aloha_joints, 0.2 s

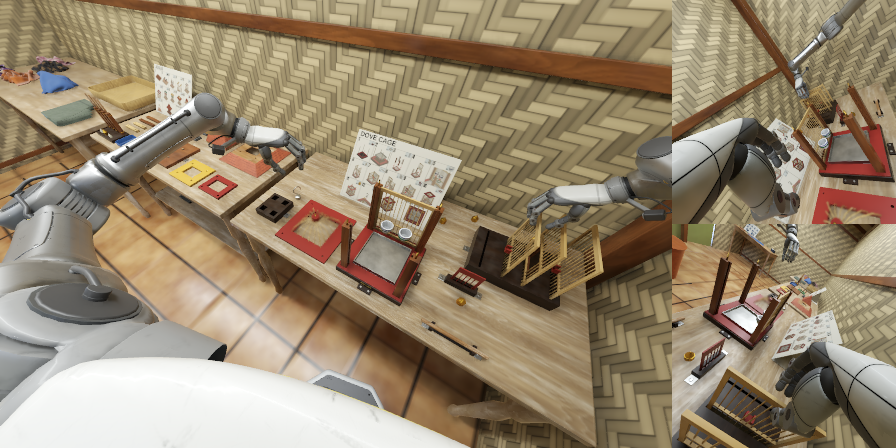R joints 64 61 -61 58 121 -72 -72, 719 -420 233, 0 1 -100, 27 96 1, 23, tips 15 31 134, 24 70 136, 6 71 135, -11 71 132. L joints 31 70 -18 105 112 -58 -41, 620 326 327, 15 -31 -94, -40 85 -35, 44, tips 14 -20 134, 25 -81 136, 6 -81 135, -11 -82 131. Torso joints 821. Base. Camera 130 24 735, 61 20 -77, 31 -95 0
[0.534, 1.225, -0.317, 1.829, 1.960, -1.012, -0.708, 0.43, 0.014, -0.020, 0.134, 0.025, -0.081, 0.136, 0.006, -0.081, 0.135, -0.011, -0.082, 0.131, 1.123, 1.056, -1.068, 1.014, 2.119, -1.250, -1.263, 0.23, 0.015, 0.031, 0.134, 0.024, 0.070, 0.136, 0.006, 0.071, 0.135, -0.011, 0.071, 0.132, 0.821, 0.000, 0.000, 0.000]

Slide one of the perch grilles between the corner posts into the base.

[0.533, 1.225, -0.317, 1.830, 1.960, -1.012, -0.708, 0.43, 0.014, -0.021, 0.134, 0.025, -0.080, 0.135, 0.006, -0.081, 0.136, -0.011, -0.082, 0.131, 1.109, 1.044, -1.064, 1.003, 2.112, -1.241, -1.275, 0.22, 0.015, 0.031, 0.134, 0.024, 0.071, 0.135, 0.006, 0.070, 0.135, -0.011, 0.071, 0.132, 0.821, 0.000, 0.000, 0.000]
